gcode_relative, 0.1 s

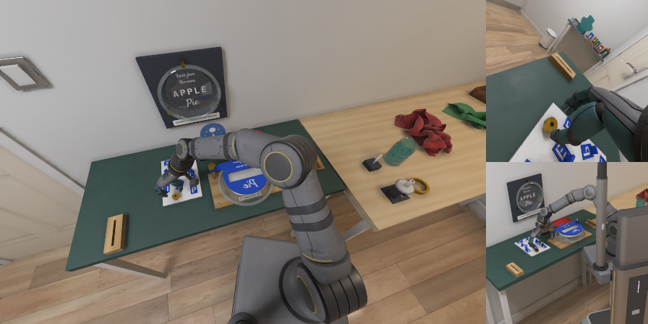R 287 466 859, 0 0 -100, -41 91 0, 38, tips 13 14 104, 20 65 106, 5 64 105. Base. Camera 13 170 1460, 59 8 -80, 13 -99 0

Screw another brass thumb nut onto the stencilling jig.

G91 G1 X-0.1 Y0.0 Z-4.3
